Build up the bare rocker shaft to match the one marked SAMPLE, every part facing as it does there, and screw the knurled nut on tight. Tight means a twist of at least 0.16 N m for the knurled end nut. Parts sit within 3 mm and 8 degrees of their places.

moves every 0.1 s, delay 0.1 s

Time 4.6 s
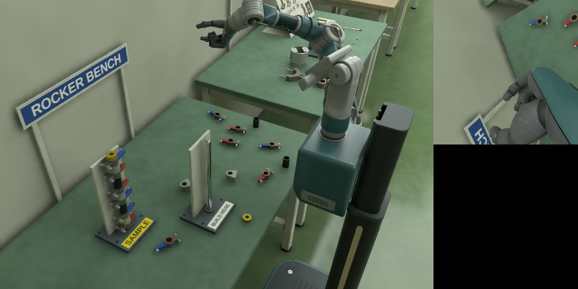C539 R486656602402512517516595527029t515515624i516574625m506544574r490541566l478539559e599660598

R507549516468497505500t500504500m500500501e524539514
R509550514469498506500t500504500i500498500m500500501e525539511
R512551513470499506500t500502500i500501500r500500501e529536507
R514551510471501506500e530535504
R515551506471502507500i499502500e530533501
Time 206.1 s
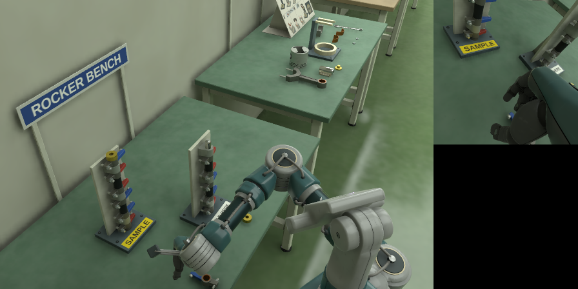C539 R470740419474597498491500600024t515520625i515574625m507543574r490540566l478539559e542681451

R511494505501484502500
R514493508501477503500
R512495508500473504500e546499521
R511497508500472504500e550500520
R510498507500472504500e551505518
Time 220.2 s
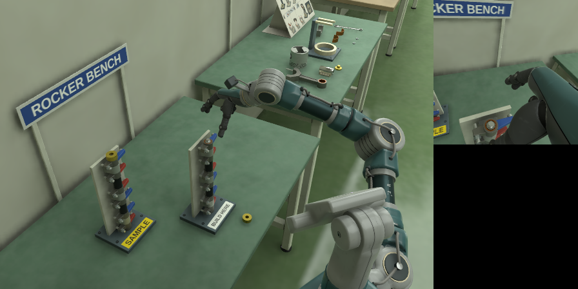C539 R497673496453588490463491592096t516488623i524606624m506606625r490540566l479539560e604666461

B530475500
B539469500
B545464500
B549461499
B550459499
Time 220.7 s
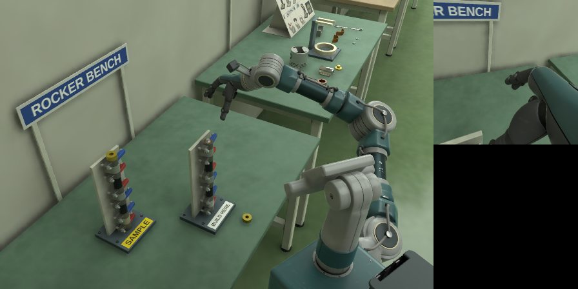C539 R499674524453588489463491592096t516488623i524606624m506607625r490540566l479539560e605666487

B549460500
B546463500
B541468500
B533473499
B524480500
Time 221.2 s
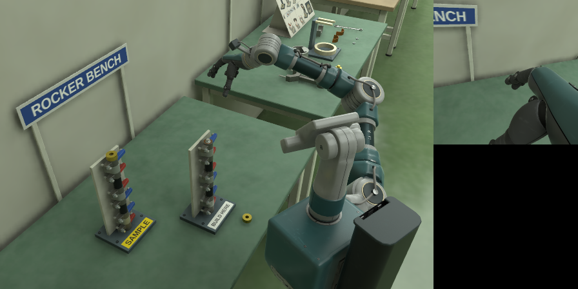C539 R501674553453588489463491592096t516488623i524606624m506607625r490540566l479539560e608665517

B514489500
hold
hold
hold
hold
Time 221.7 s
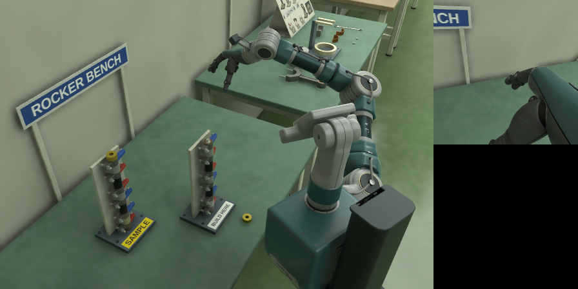C539 R501673556453588490463491592096t516488623i524606624m506607625r490540566l479539560e608665521

R500502502500500500500
hold
hold
hold
hold
hold
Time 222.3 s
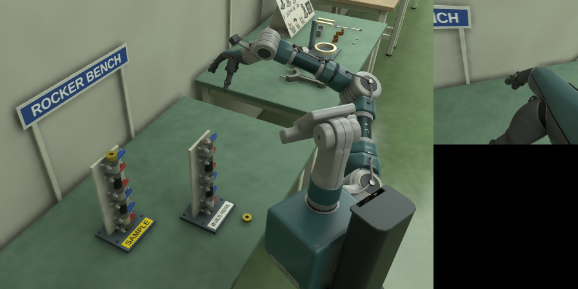C539 R501674557453588490463491592096t516488623i524606624m506607625r490540566l479539560e608666521

hold
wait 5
R506503494500499500500t499510501i500492501m500494500
R514508490500497499500t499515501i500486501m500489500
R524514485501493498500t500515501i500486501m500488500
R531519482502488496500t500512500i500488500m500488500
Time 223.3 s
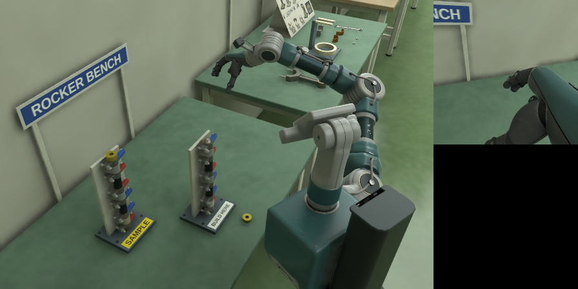C539 R506677554455588488458491590077t515502624i524593625m506596625r490540566l479539560e614668521

R536524478502480494500t500513500i500488500m500488500
R537528475503474493500t500513500i500489500m500488500
R536531472504472493500t500506500i500490500m500488500e534521490
R534533469505471493500t500503500i500495500m500494500e531519489
R530534467506471493500t500502500i500497500m500495500e527518489
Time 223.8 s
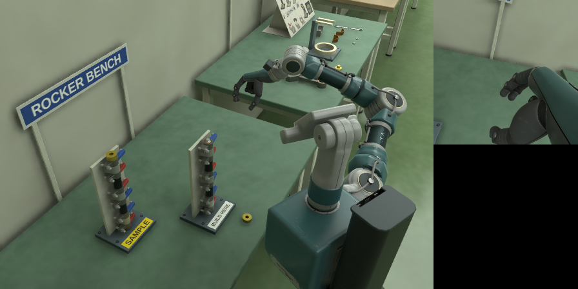C539 R526692541473594478423493564047t515516625i524577626m506579625r490540566l479539560e632679516

R525537465506471494500t500498500m500499500e522517490
R519539462507471495500t500504499i500496499m500497499
R514540461507471495500t500502500i500499500m500498500
R507540459507471496500t500505500i500498500m500498500
R500541459508471497500t501510499i500496500m500495500r500500498l500500498
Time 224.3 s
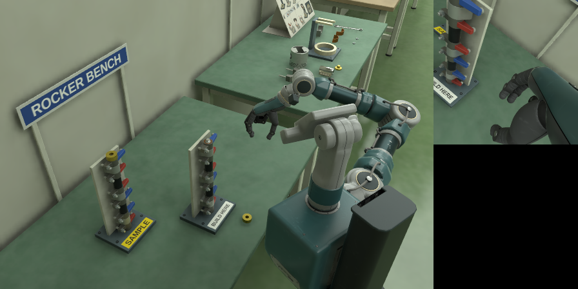C539 R536713521493598481401496516041t515519624i524574625m506576625r490540566l479539560e640687512

R494541458508471498500t500499500i500501500m500499500r500500501l501500500
R489540458508472499500m500501500r500500501
R486539458508472500500l500500501e484504511
R486540459508473501500
R487539461507477502500
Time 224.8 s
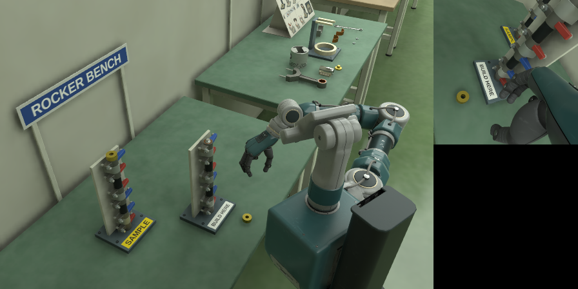C539 R531735501501600496407500464042t515518624i524575625m506575625r490540566l479539560e632690518

R488538464504484502500
R490534470502491501500
R492530478
R495525487
R498520493
